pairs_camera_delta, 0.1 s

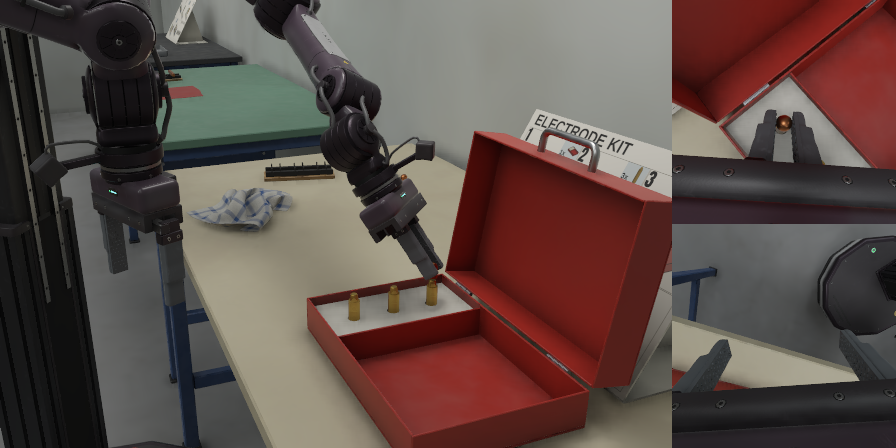R -216 59 813, 1 93 36, -70 -24 67, 110. L 134 60 1020, 55 83 6, -41 33 -85, 15. Base. Camera 1333, -1 -94 -35

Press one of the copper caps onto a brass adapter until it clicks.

R: position x=+0 y=+0 z=+0 rotation rx=-0.1 ry=+0.0 rz=+0.0 | L: position x=+0 y=+2 z=+0 grip=-15 | base forward=+0 left=+0 turn_left=+0.0
